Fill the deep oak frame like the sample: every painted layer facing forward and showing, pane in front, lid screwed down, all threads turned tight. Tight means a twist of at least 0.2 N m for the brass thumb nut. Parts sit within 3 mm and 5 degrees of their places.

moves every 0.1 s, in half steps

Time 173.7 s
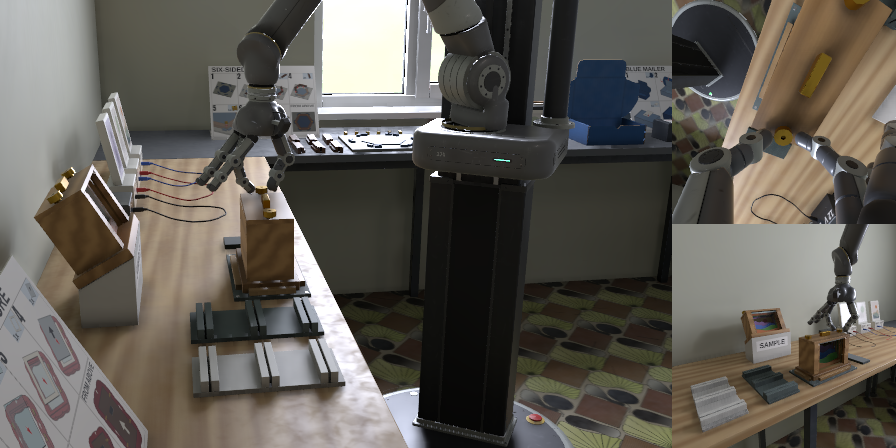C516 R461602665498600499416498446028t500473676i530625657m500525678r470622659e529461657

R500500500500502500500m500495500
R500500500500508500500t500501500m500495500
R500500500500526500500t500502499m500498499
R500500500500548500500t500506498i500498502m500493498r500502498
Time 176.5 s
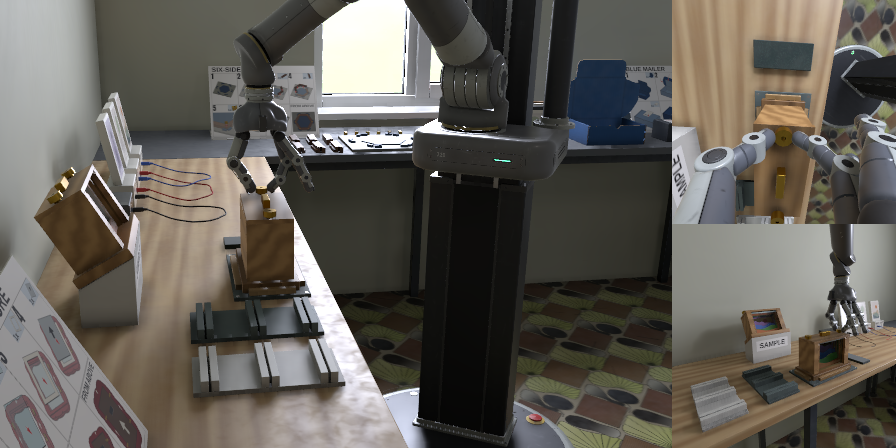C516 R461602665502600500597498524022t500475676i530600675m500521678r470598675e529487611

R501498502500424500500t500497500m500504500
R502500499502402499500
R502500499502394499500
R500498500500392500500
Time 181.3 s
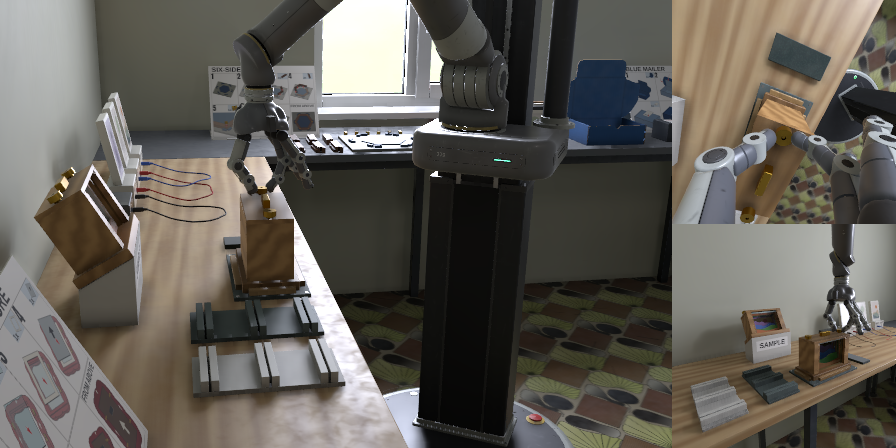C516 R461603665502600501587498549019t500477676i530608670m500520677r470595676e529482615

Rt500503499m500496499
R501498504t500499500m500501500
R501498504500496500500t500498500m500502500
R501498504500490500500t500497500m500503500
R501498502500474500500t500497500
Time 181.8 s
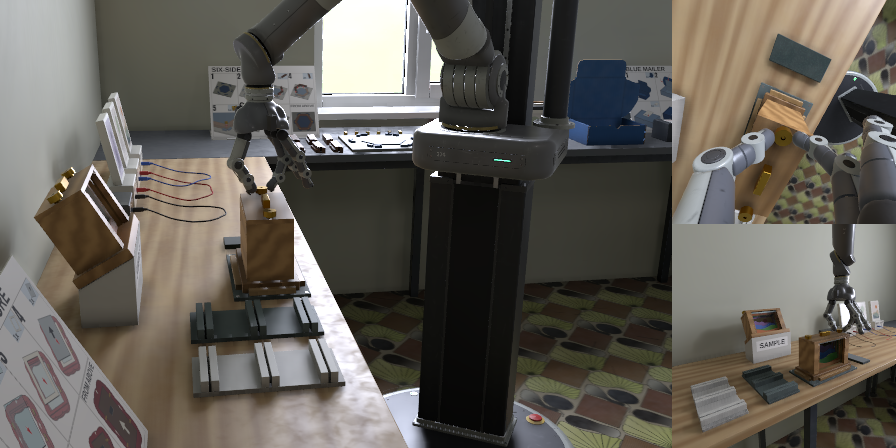C516 R461602665501600501585498552024t500475676i530608670m500522678r470595676e529482616

R500500500500456500500
R502500499500442500500i500503498m500502500r500505497
R501500502502430499500i500509493r500516491
R500500500500414500500i500511491r500517491
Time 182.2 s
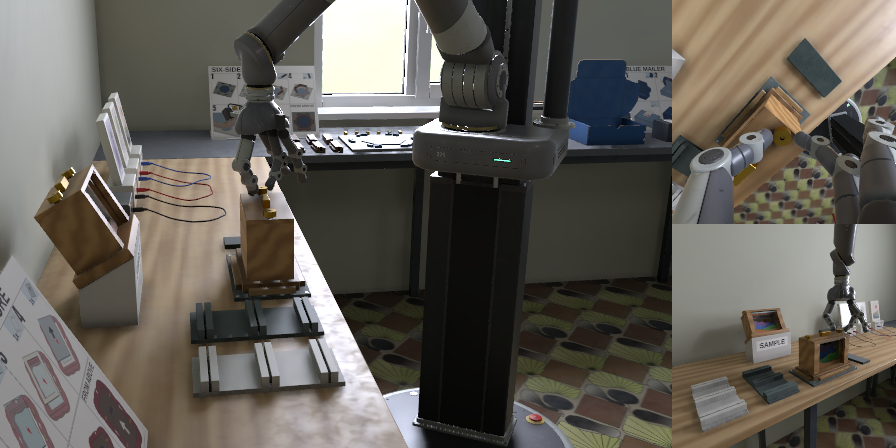C516 R461602666501600502556498583028t500473676i530611668m500524678r470600673e530476622

R500500500500400500500i500506496r500513493
R498498501500394500500i500509492m500501500r500511493
R499498498500392500500i500509493r500510493
R500500500500392500500
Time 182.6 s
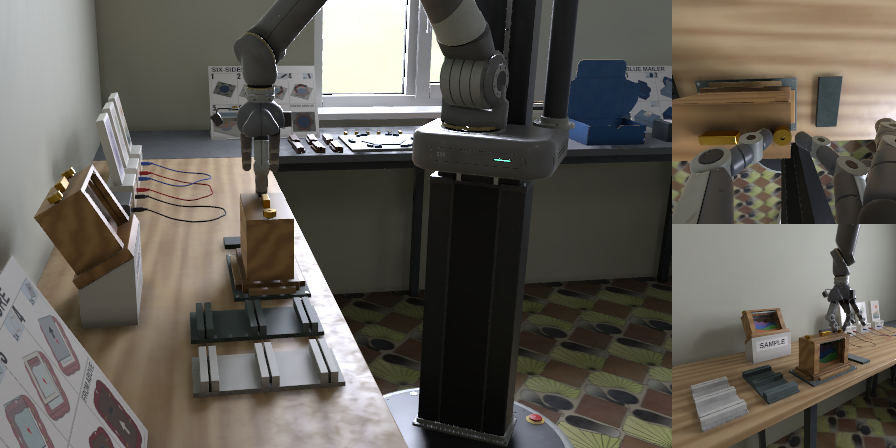C516 R461602665500600502478498598029t500472676i530620661m500525678r470618663e530468635

R500500500500394500500i500504497r500505495
R498500501500394500500i500502498r500504497
R500500500500394500500
R500500500500394500500
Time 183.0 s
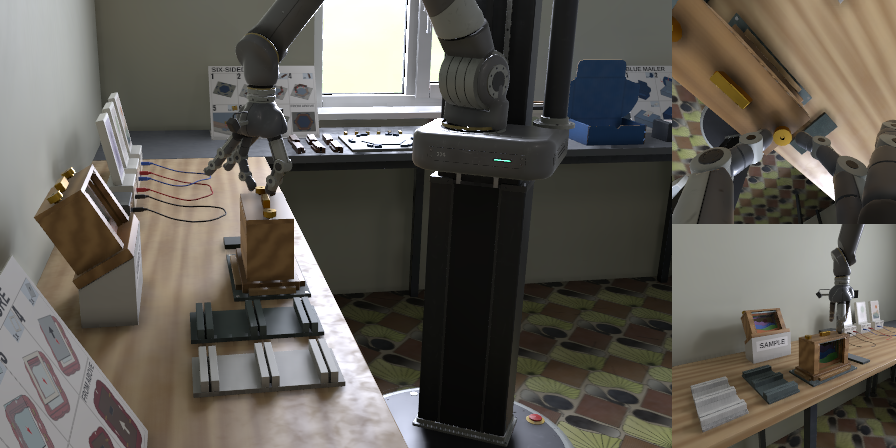C516 R461602665498600501413498550030t500472676i530622659m500525678r470623658e530463646

R500500500500392500500i500504496r500501499
R502502499499392498500i500505496
R500500500500402500500
R500500500500440500500i500503497
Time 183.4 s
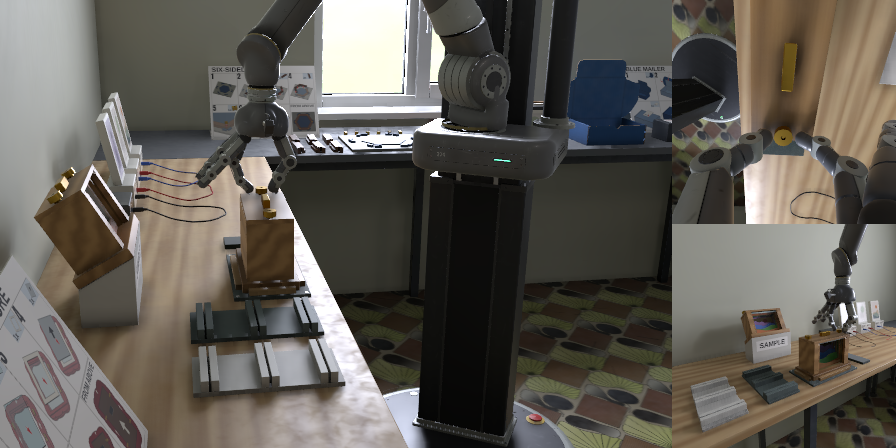C516 R461603665498600500402498479030t500472676i530623658m500525678r470624657e529461655

R502500499500480500500
hold
hold
Rt500505500m500496500
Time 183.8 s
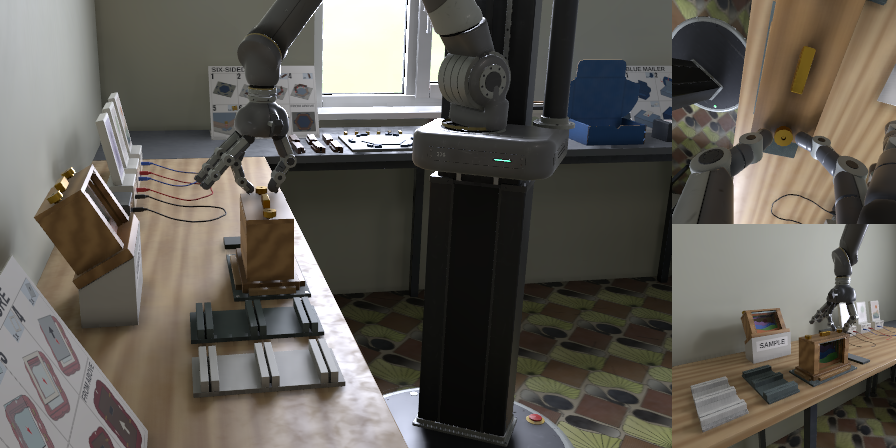C516 R461603665498600500407498462030t500473676i530625656m500525678r470624657e529461656

R500502500t500506500m500495500
R500502500500502500500t500506500m500495500
Rt500501500m500495500
R500502500500504500500t500502499i500499501m500498499
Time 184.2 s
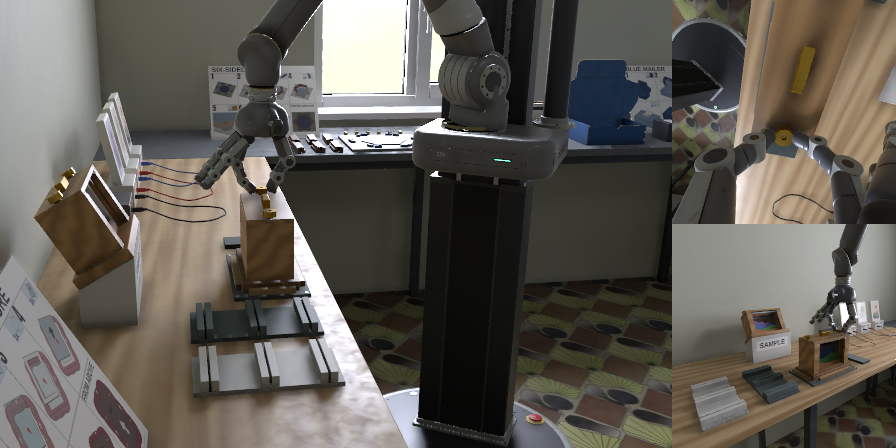C516 R461603665498600500407498463021t500476676i530625656m500521679r470624657e529461656

R499502498500506500500t500509496i500496503m500488495r500497503
R500502500500514500500t500517493i500493506m500477490r500493506
R500500500498526501500t500521492i500493506m500471487r500493506
R500500500498544501500t500520492i500492506m500471487r500492506
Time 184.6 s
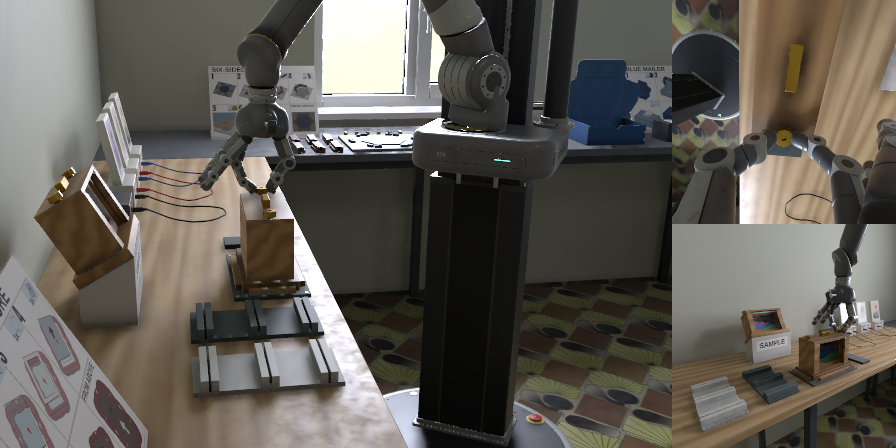C516 R461603665498600499402498479018t500478675i530618662m500519677r470618663e529461655

R500500500500562500500t500520492i500492506r500492506
R500500500500580500500i500492506m500471486r500492506
R500500500500594500500i500492505r500492505
R500500500500600500500i500492505r500492505
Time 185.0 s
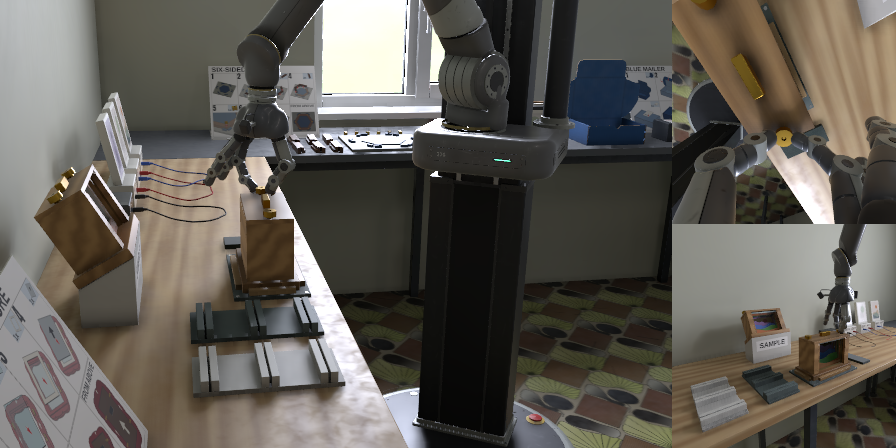C516 R461603665498600501409498542018t500478675i530608669m500519677r470608670e529463649

R500500500500600500500i500492505r500492504e502516448
R500500500500600500500i500492505r500492504
R501500502502602499500i500493504r500493504
R501500502502602499500r500493503
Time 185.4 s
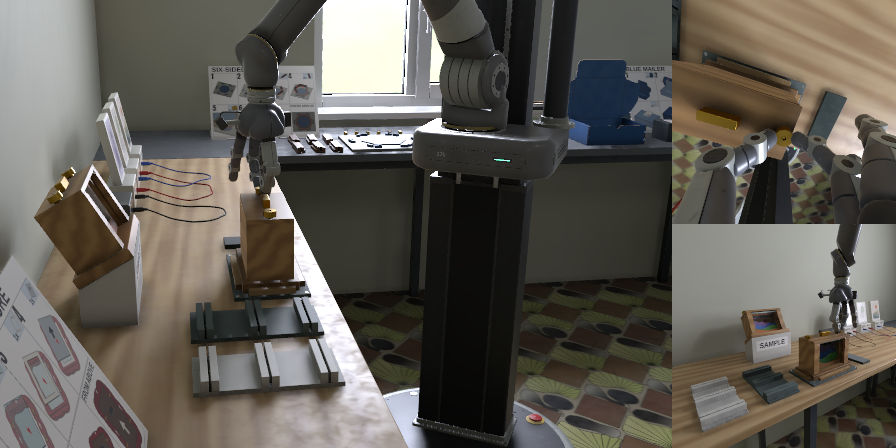C516 R461603665499600502456498590018t500478675i530600674m500519677r470600674e530467638

R501500502500598500500
R501500504500586500500
R501500502500572500500
R501500502500566500500
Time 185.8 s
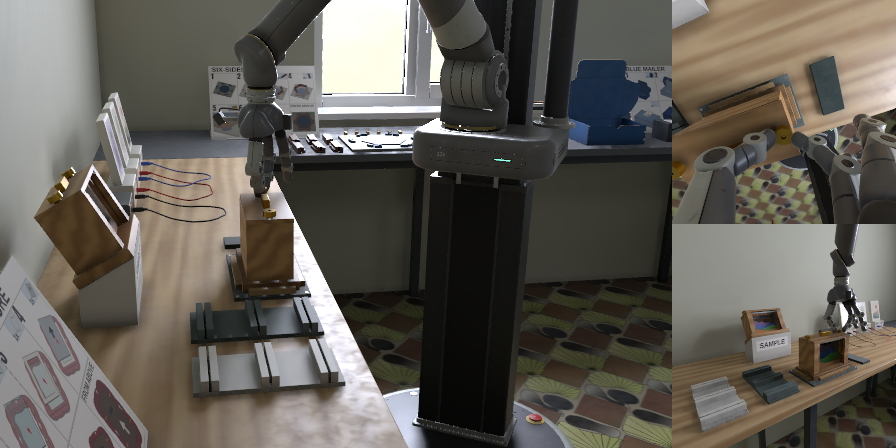C516 R462603665501600501521498598018t500478676i530598675m500519677r470595676e530472628

R497500503500562500500
R495502505502538499500
Ri500498500m500474488
hold
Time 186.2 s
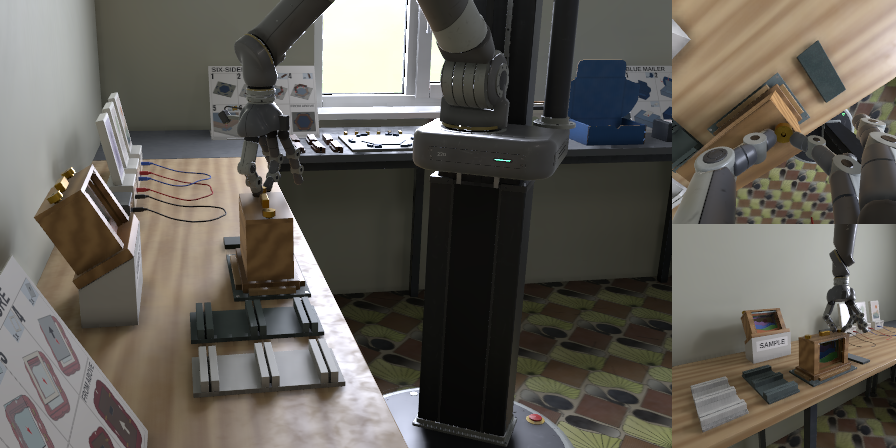C516 R462603664501600501548498588017t500478675i530597676m500518676r470595676e530475623

Ri500498501
hold
hold
R496500507t500518493i500499500m500477490
R496498507t500507498m500490497
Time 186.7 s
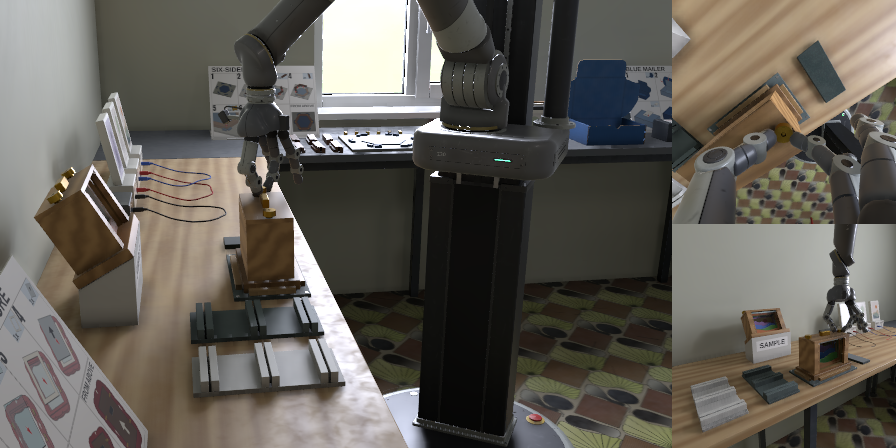C516 R462603665501600501548498588017t500478676i530595676m500518677r470595676e530475623

R496498507t500499500i500501500m500501500
Rt500498500m500502500
Rt500498500i500501500m500503500
Rt500498499m500502499
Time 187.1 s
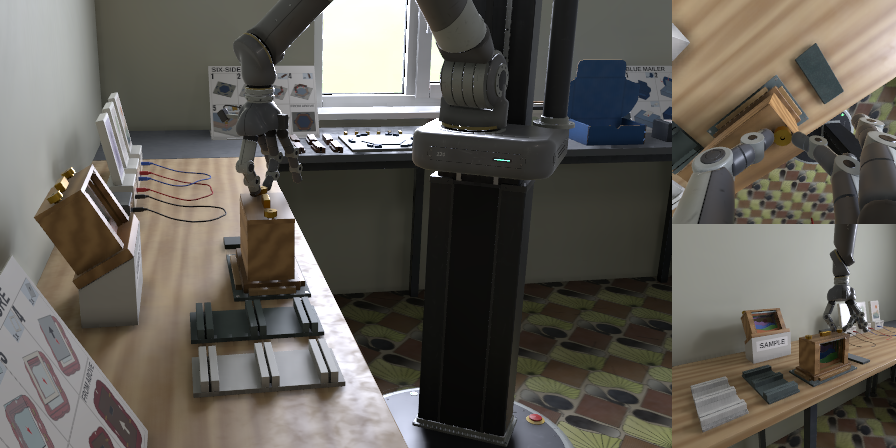C516 R461602666501600502548498588023t500474676i530596676m500521677r470595676e529475623

Rm500502500
hold
hold
hold
hold
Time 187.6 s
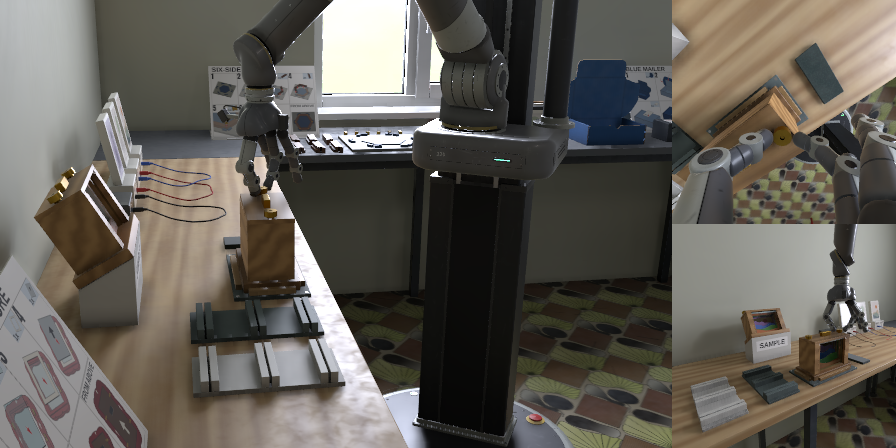C516 R461602666501600502548498588026t500473675i530596676m500522677r470595676e529475623

Rt500504500i500528481m500498501r500530481
R498502501
Rt500500501i500522484m500497501
R500500500500502500500t500498500m500496500
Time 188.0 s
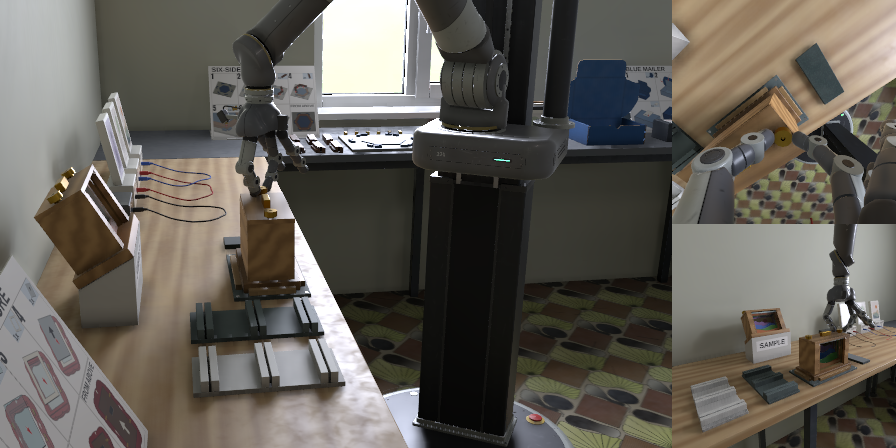C516 R461603666501600502548498588023t500474676i530623658m500521678r470624658e529476623

R501500502500504500500t500501500m500498499
R500500500500506500500t500506498i500497503m500493497r500498502
R500500500500514500500t500510497i500493506m500488495r500493506
R500500500500522500500t500510497m500487495
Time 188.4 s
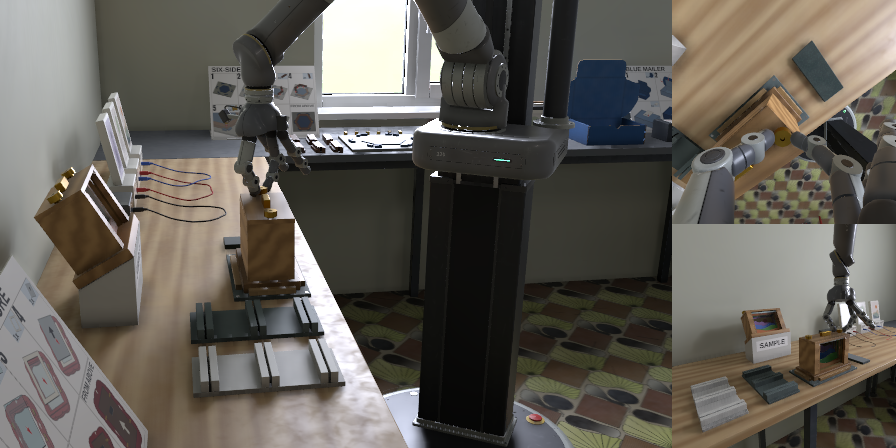C516 R461603666502600502556498583019t500476675i530620661m500518677r470620661e529476622

R500500500500516500500i500492506r500492506
Ri500492506r500492506
Ri500492506r500492506
Ri500492505r500492505
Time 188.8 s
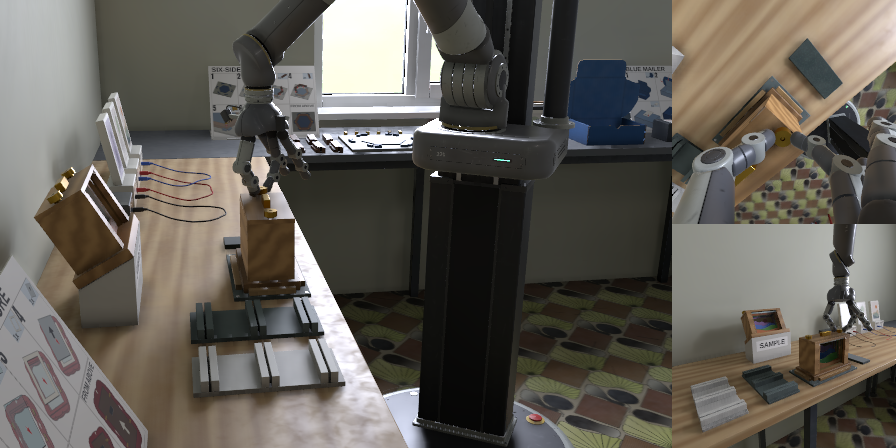C516 R461603666502600502559498581019t500476675i530611668m500518677r470611668e529477621

Ri500492505r500492505
Ri500493504r500494504
Rt500511496i500493504m500484494r500494503
Rt500517494i500496502m500474489r500497502
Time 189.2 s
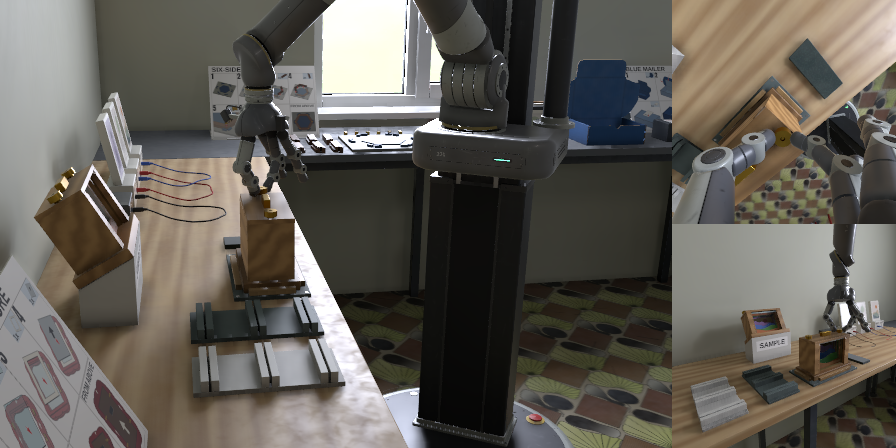C516 R461603666502600502559498581019t500476675i530602673m500518677r470602673e529477621

R500500500500502500500t500520492i500496502m500471486r500498501
R500500500500508500500i500497501r500497501
R500500500500516500500t500520492i500496501r500498501
R500500500500530500500i500496501r500497501
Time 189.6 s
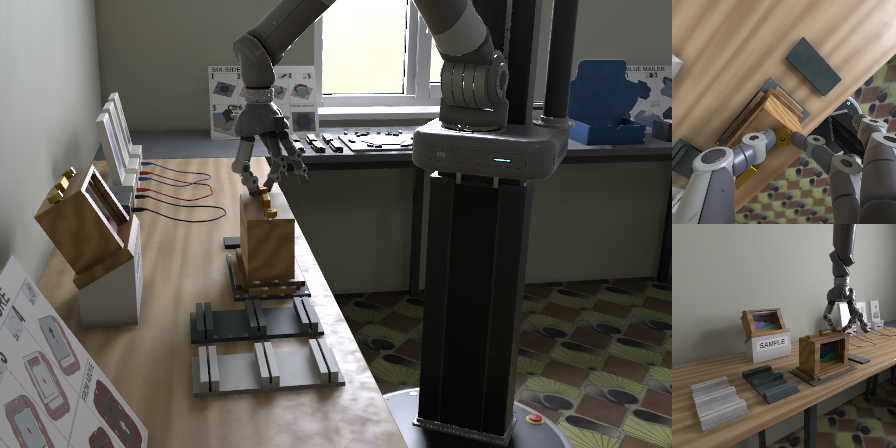C516 R461603666502600501566498575018t500477675i530597675m500518677r470600674e529478620

R500500500500542500500i500497501r500497501
R500500500500530500500
Rr500496501
hold
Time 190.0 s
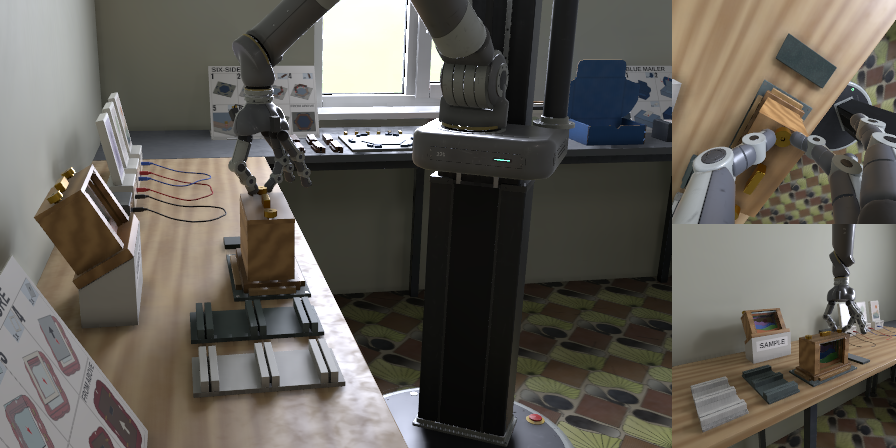C516 R461603666502600501578498563018t500477675i530595676m500518677r470596676e529481617

hold
R500500500500532500500
R500500500500558500500
R502500499500542500500
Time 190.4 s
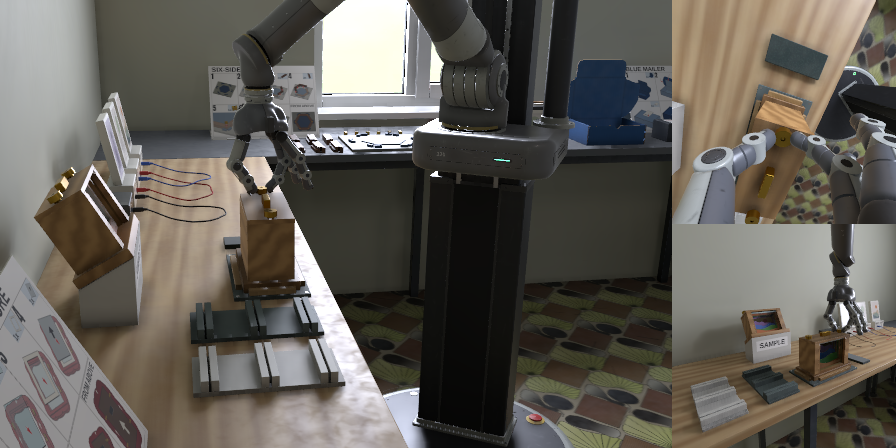C516 R461603665502600501591498542018t500477675i530595676m500518677r470594676e528484614

hold
R500500500500504500500
hold
hold
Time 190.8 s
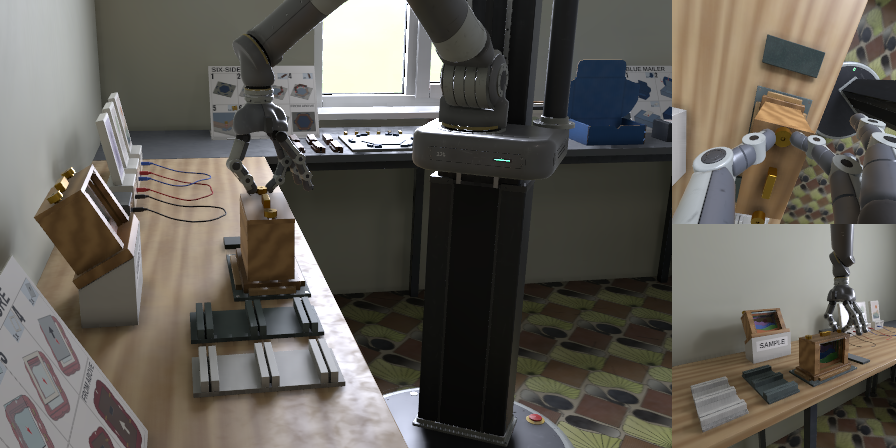C516 R461603665502600501592498540018t500477675i530595676m500518677r470594676e528485613

Rt500515495m500478491
R500496500t500505498m500492497
R500490500t500499500m500501500
R501482502t500498500m500502500
R501466502t500497500m500502500
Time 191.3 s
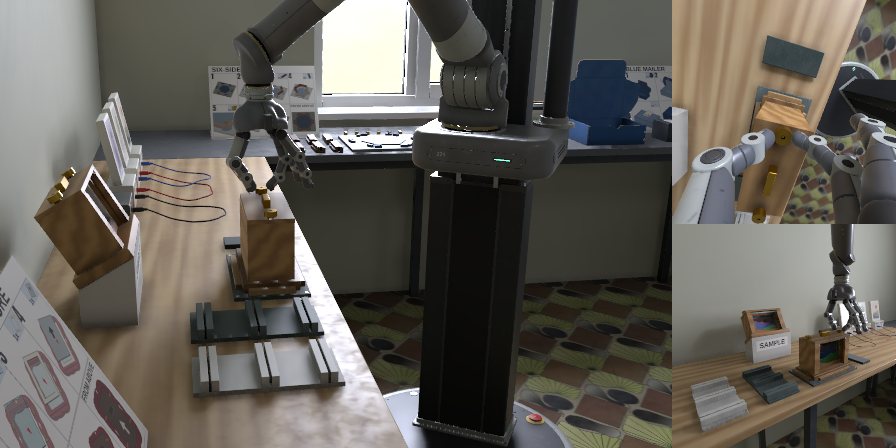C516 R461602665502600501592498539021t500475675i530595676m500520678r470594676e529484613

R502452499t500494500i500505498m500507500r500506498
R508438500t500486500i500515492m500516500r500518491
R516424504t500478500i500517491m500523500r500520489
R524420505t500483500i500516490r500518488
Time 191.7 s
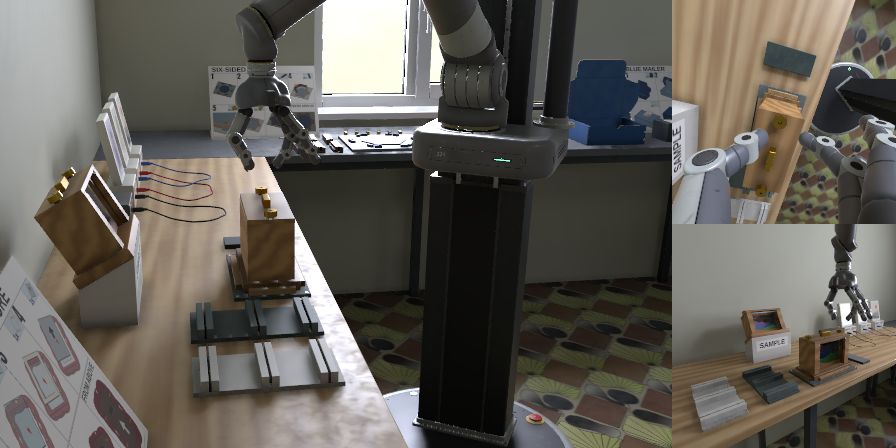C516 R463587666502600501592498539048t500463676i530607670m500534678r470609669e537477616

R529426506t500489500i500514490m500511500r500514490
R526442505i500512491r500510492
R518460503i500509493
R509480502
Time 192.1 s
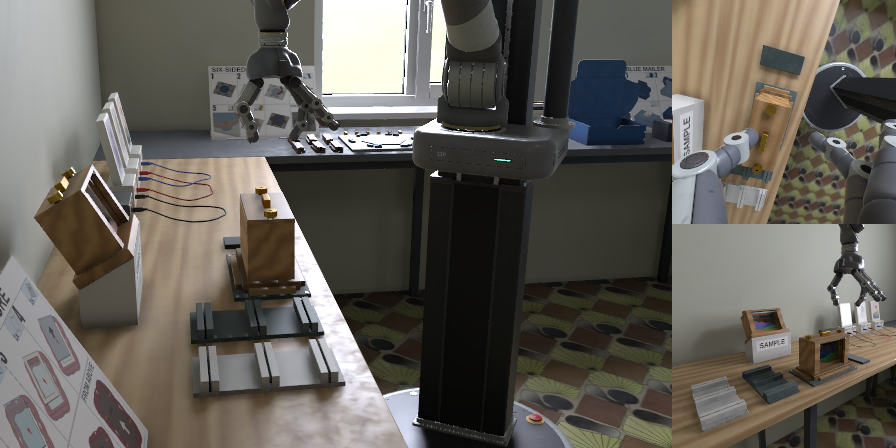C516 R468574667501600501592499539069t500453676i530623658m500545678r470623658e547470619

R502494501
Rr500501499
hold
hold
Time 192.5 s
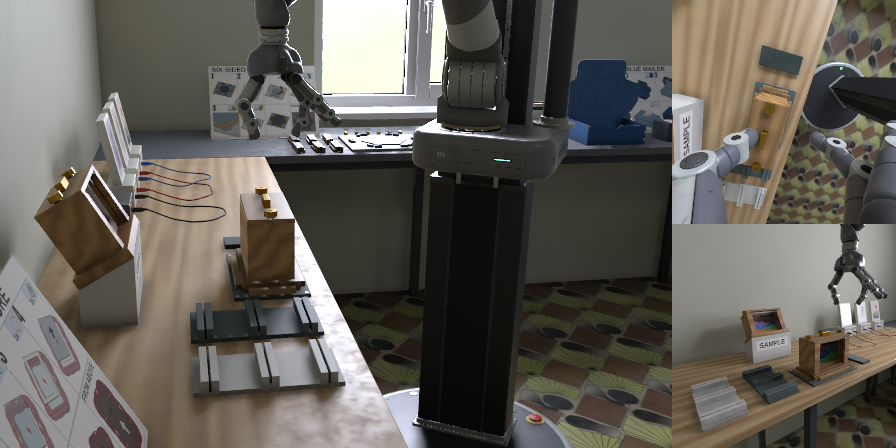C516 R469573667502600501592498539069t500453676i530624657m500545678r470624657e547470619

hold
hold
hold
hold
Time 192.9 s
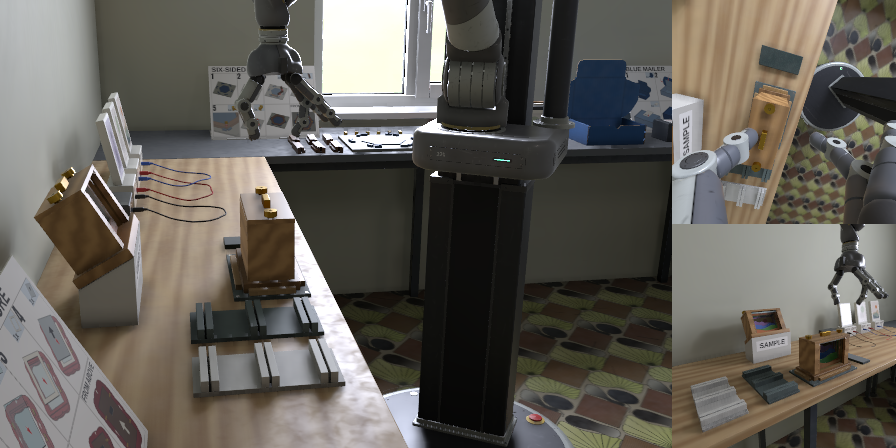C516 R469573667502600501592498539069t500453676i530624657m500545678r470625657e547470619

hold
hold
hold
hold
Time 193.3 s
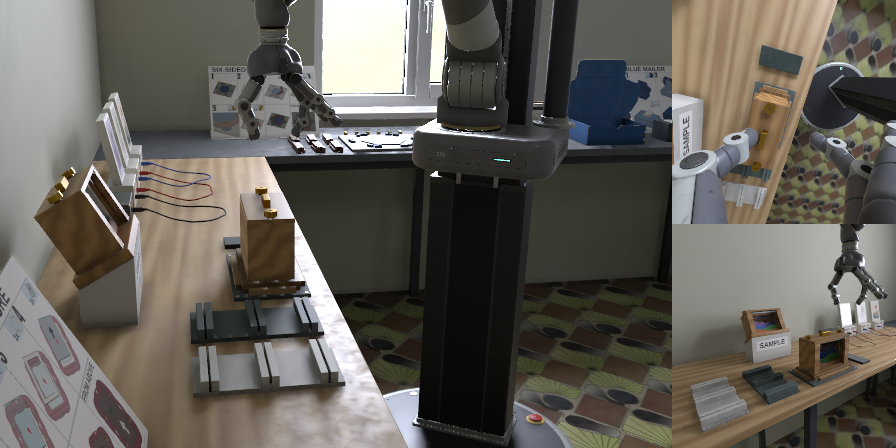C516 R469573667502600501592498539069t500453676i530624657m500545678r470625657e547470619

done
